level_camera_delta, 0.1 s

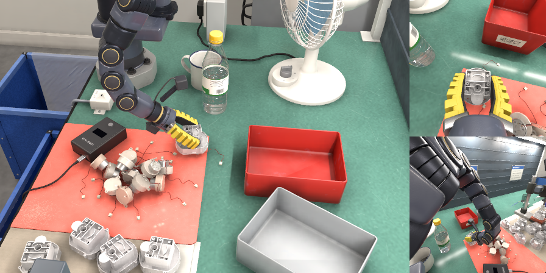R -30 674 740, 77 64 6, 7 1 -100, 41. Camera 724, 0 68 73, 100 0 0

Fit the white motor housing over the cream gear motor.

R500503500500500500487
